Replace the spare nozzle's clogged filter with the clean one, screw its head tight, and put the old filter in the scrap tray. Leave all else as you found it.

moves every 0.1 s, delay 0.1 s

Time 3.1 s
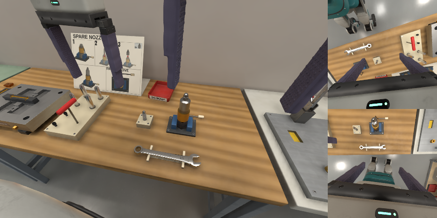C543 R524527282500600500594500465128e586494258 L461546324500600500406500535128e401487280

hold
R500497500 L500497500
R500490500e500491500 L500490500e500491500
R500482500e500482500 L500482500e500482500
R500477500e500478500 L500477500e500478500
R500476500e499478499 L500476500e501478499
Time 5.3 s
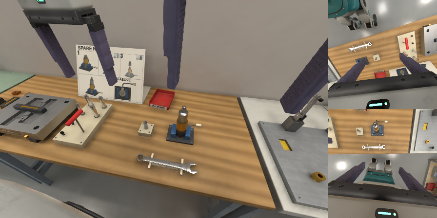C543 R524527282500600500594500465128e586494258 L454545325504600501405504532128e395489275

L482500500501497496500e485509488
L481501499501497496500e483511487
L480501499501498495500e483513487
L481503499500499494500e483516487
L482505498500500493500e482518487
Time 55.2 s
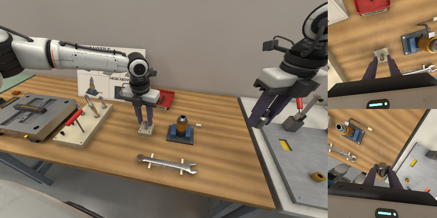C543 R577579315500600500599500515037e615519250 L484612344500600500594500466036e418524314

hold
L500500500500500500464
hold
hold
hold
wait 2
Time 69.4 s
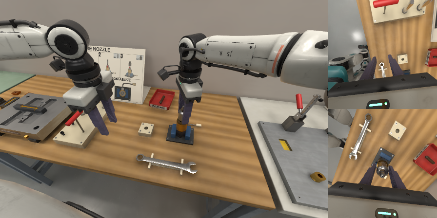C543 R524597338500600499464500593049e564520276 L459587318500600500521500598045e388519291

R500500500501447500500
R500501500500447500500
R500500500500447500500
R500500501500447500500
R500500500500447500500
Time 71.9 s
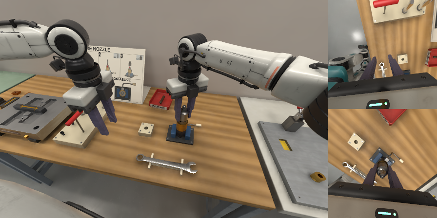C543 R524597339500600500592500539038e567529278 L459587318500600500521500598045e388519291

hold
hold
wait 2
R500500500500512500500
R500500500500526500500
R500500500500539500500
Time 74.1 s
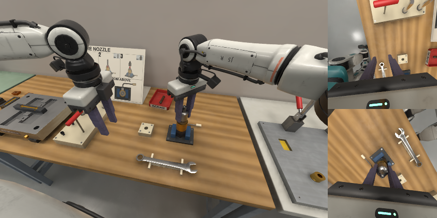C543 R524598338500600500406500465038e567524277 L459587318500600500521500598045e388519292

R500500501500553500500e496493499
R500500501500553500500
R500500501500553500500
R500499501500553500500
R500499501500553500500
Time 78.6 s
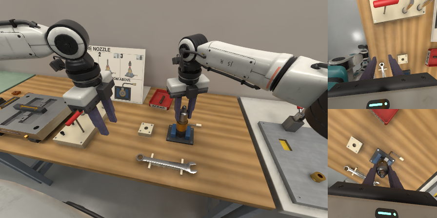C543 R524598338500600500593500536037e568530278 L459587318500600500521500598045e388519291

R500500500500495500500
hold
hold
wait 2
R500500500500512500500
R500500500500526500500
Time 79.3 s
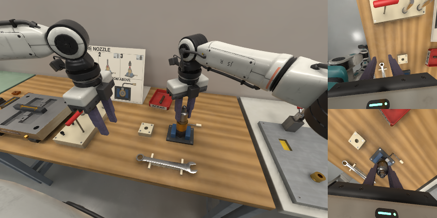C543 R524598339500600500594500533037e568530278 L459587318500600500521500598045e388519291

R500500500500539500500
R500500500500549500500
R500500500500552500500
R500500500500553500500e499494499
R500500500500553500500
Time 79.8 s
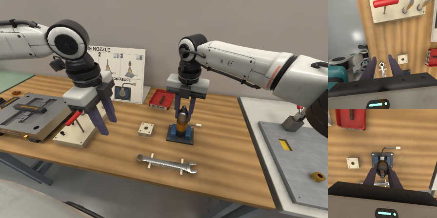C543 R524598339500600500585500447037e567528278 L459587318500600500521500598045e388519291

R500500500500553500500
R500500500500553500500
R500500500500553500500
R500500500500553500500
R500500500500553500500
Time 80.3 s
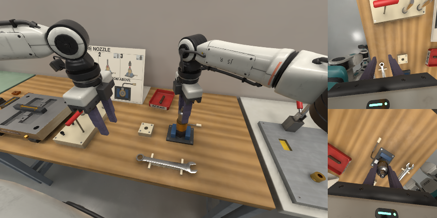C543 R524598338500600500500500400037e567527277 L459587318500600500521500598045e388519292

R500500500500553500500
R500500500500553500500
R500500501500553500500
R500500501500553500500e497494499
R500500501500553500500
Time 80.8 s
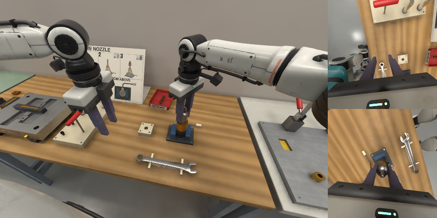C543 R524598339500600500415500447037e566525277 L459587318500600500521500598045e388519292

R500500501500553500500
R500500501500553500500
R500500501500553500500
R500500501500553500500
R500500501500553500500
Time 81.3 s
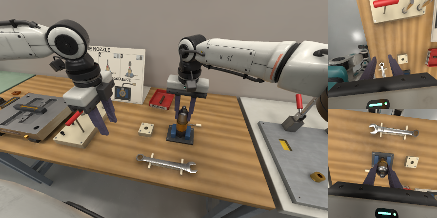C543 R524598338500600500410500544037e565522277 L459587318500600500521500598045e388519292

R500500501500553500500
R500500501500553500500
R500500501500553500500e496492498
R501500501500553500500
R501500501500553500500
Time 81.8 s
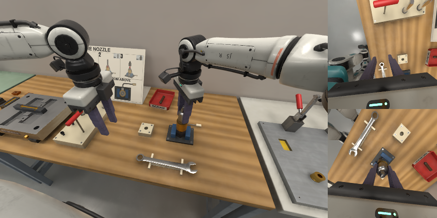C543 R524598339500600500489500599037e564519276 L459587319500600500521500598045e388519292

R501500500500552500515
R500500500500543500512
R500500500500532500500
R500500500500518500500
R501500500500504500500
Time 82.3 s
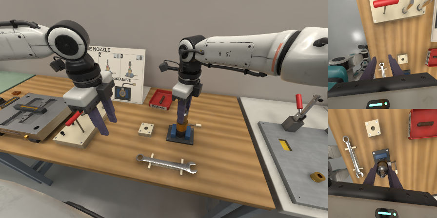C543 R524598339500600500555500584047e563517276 L459588318500600500521500598045e388519292

R500500500500488500500
R500499500500475500500
R500500500500463500500
R500500500500453500500
R500500500500449500500
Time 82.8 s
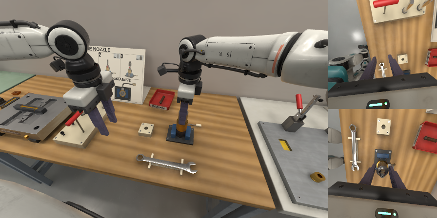C543 R524598338500600500505500600049e564519276 L459588318500600500521500598045e388519291

R500500500500449500500
R500501500500449500500
R500501500500449500500
R500500500501449500500
R500500500501449500500
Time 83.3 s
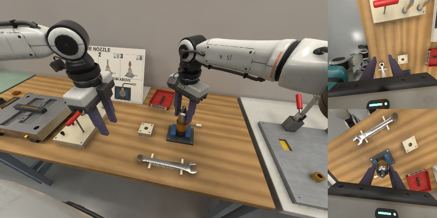C543 R524598338500600500420500560049e566522277 L459588318500600500521500598045e388519291

R500500500500449500500
R500500501500449500500
R500500501500449500500
R500500500500450500460
R500500499500458500460
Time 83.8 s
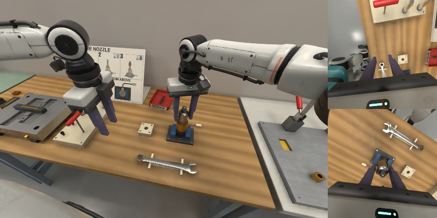C543 R524598339500600500403500477049e566524277 L459587318500600500521500598045e388519291

R500500500500469500460
R500500500500484500500
R500500500500495500500
R501500500500499499463
hold
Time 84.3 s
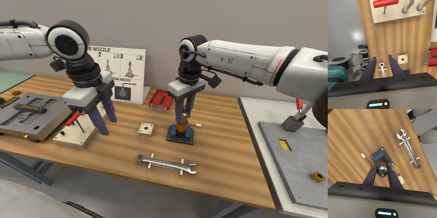C543 R524598339500600500419500442038e567525277 L459588318500600500521500598045e388519292

hold
hold
R500500500500513500500
R500500500500526500500e498495499
R500500500500538500500
R500500500500547500500
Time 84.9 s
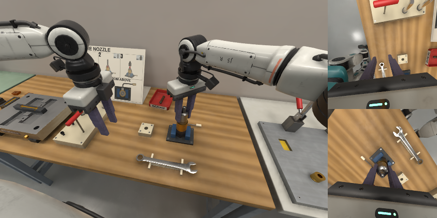C543 R524598339500600500409500459038e566524277 L459587318500600500521500598045e388519291

R500500500500551500500
R500500500500552500500
R500500500500552500500
R500500500500551500500
R500500500500551500500
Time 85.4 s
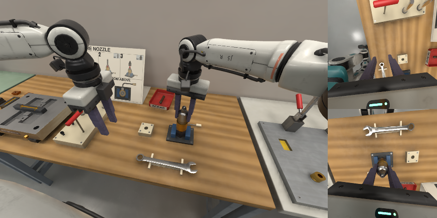C543 R524598339500600500419500558038e565522277 L459587318500600500521500598045e388519291

R500500500500552500500
R500500500500552500500
R500500500500552500500e495492498
R500500500500552500500
R500500500500550500500
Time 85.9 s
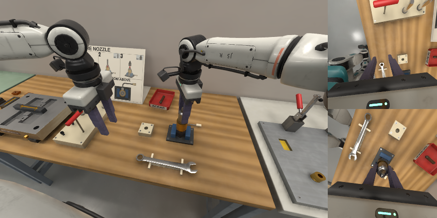C543 R524598338500600500503500600038e563518276 L459587318500600500521500598045e388519291

R500500500500535500500
R501500500499519500500
R501500500500512500500
R500500500500510500500
R500500500500510500500
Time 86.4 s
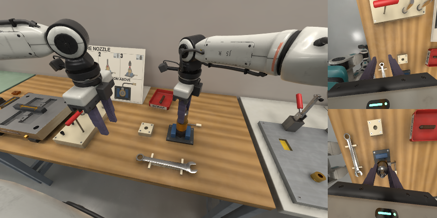C543 R524598339500600500549500587038e563517276 L459587318500600500521500598045e388519291

R500500500500509500500
R500500500500506500500
hold
hold
R500500500500501500515
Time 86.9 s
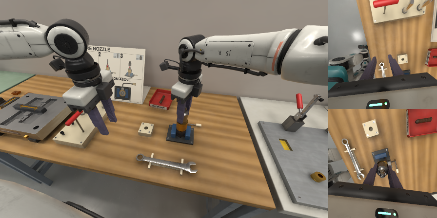C543 R524598338500600500557500582037e562517276 L459587318500600500521500598045e388519291

R500500500500501500512
hold
hold
hold
hold
R500500500500498500500
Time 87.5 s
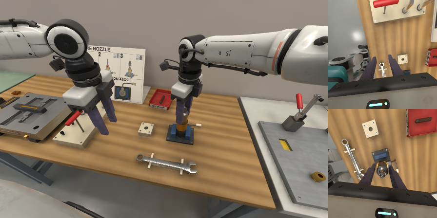C543 R524598338500600500558500581049e562517276 L459587318500600500521500598045e388519291

R500500500500488500500
R500500500500475500500
R500500500500461500500
R500500500500451500500
R500500501500447500500
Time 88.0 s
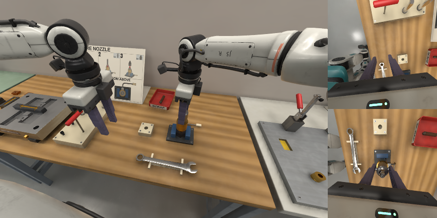C543 R524598338500600500516500599049e564519276 L459587318500600500521500598045e388519291

R500500500500447500500
R500500500500447500500
R500500500500446500500
R500500500501446500500
R500500500501448500460
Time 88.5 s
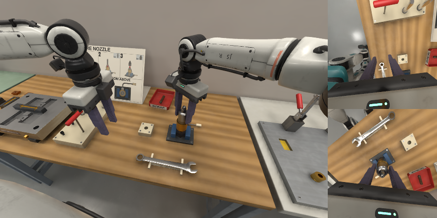C543 R524598339500600500424500565049e565522277 L459587318500600500521500598045e388519291

R500500500500457500460
R500500500500468500460
R500500500500482500462
hold
hold
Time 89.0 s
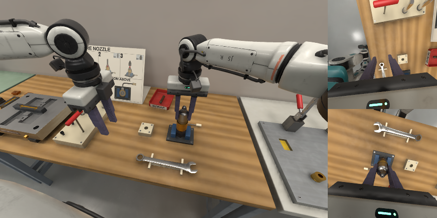C543 R524598339500600500401500510038e566523277 L459587318500600500521500598045e388519291

hold
hold
R500500500500512500500
R500500500500526500500
R500500500500540500500e497493499
R500500500500548500500
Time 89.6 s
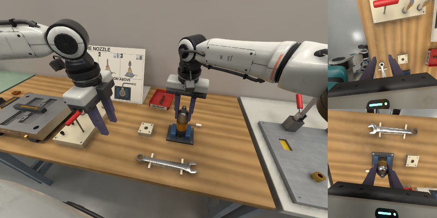C543 R524598339500600500407500535038e566523277 L459587318500600500521500598045e388519291

R500500500500539500500
R500500500500526500500
R500500500500494500500
hold
R501500501500494500500
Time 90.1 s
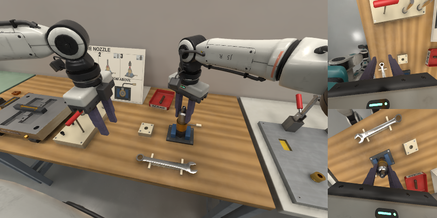C543 R523598338500600500424500565038e565521277 L459587318500600500521500598045e388519292

R501500501
hold
R501500501500500500518 L503501500
L511503497
R501498501 L522507493
R501490501 L534511490
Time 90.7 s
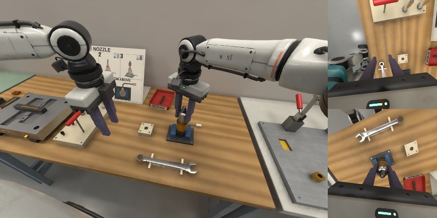C543 R524598338500600500424500565043e565521277 L462588318500600500521500598045e392517295

R500481500 L543513487e537480525
R500471500 L547514485e544480526
R500464499 L549515485e548485525
R501460499 L549516486e551491523
R506463497500501500500 L547518486e552496520
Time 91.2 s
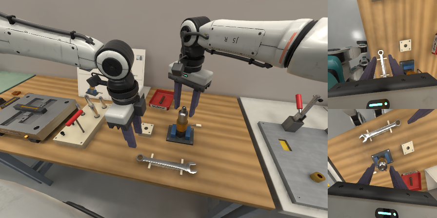C543 R524584338500600500424500565056e564514275 L486596310499600500521500598045e417508309

R521474491500502500500 L543524487e549502518
R535486485500504500500 L537530489e544509515
R543494482500505500500 L527536493e535514512
R545499481500505500500 L516537496
R545500480499505500500 L507531498
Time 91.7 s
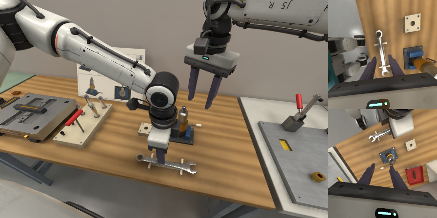C543 R540574332500600501429499570056e583506267 L505612304500600500521500598045e440513316

R546500480499506500500 L503522500
R546500481499506500500 L501511501
R545500481499505500500 L500504500
R544500481499505499500
R541500482499505499500e526497476
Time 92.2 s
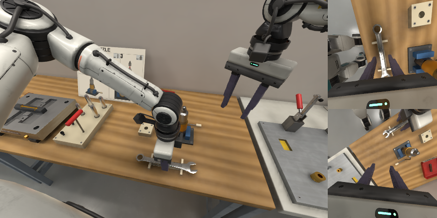C543 R565574321500600501436499577056e604504254 L507620304500600500521500598045e442516318

R532500486499504500500
R522500490500502500500
R511501495
R504500499
hold
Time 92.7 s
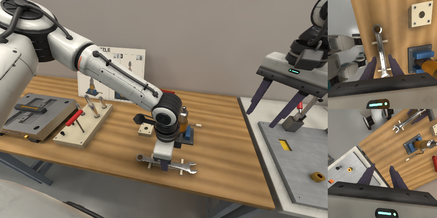C543 R578574315500600501440499580056e611504247 L507620304500600500521500598045e442516318

hold
L500504500
L500508500
L500510500
L500509500500499500460
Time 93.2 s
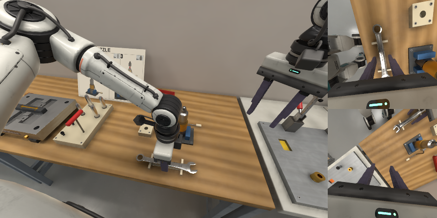C543 R578574315500600501440500580056e611504247 L507622304500600500521500598045e443517318

L499505500500499500460
L499502500500500500460
hold
L500500500500500500469
hold
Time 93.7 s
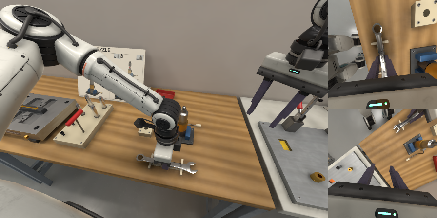C543 R578574315500600501440500580056e611504247 L506625304500600500521500598020e443519318

L500498500
L500491500
L500481500
L501468500500498500500e493480493
L500458500500495500500
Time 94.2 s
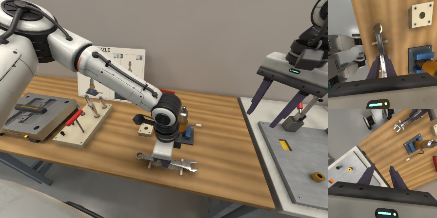C543 R578574315500600500440500580056e611504247 L507617304501600500519500598020e441514317

L500454500500485500500
L499456500500473500500
L499463501500466500500e493477488
L500471501499463500500e496479488
R500500500 L500478501499461500500e499482489
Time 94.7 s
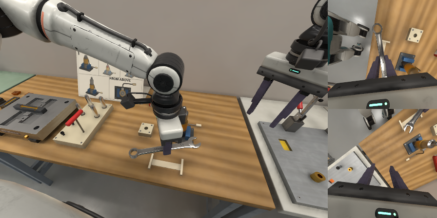C543 R578574315500600500440500580056e610504247 L506595304501600500469500595020e435501311

L499482502500462500500
L500485505500464500500
L502489509500469500500
L504494512500480500500
L504498514500490500500
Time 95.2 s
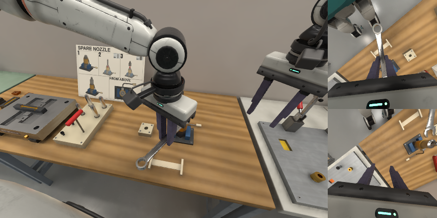C543 R578574315500600501440500580056e610504247 L507588308500600500420500561020e435496307

L503501509500496500500e505499500
hold
L500499501501500500500
hold
hold
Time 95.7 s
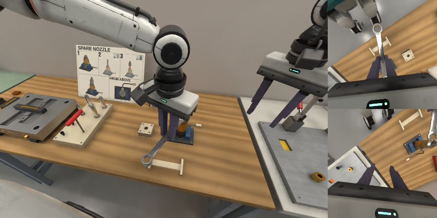C543 R578574315500600501440500580056e610504247 L507588310500600501418500557020e437496307

hold
L501500500
L502500501
L502499503
L502499505
L502499505
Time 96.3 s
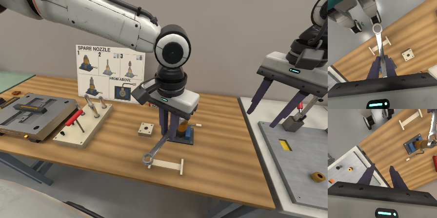C543 R578574315500600500440500580056e610504247 L508588311500600501418500557020e437496308

L501500504
L501500504
L501500504
L503499505
L503499507
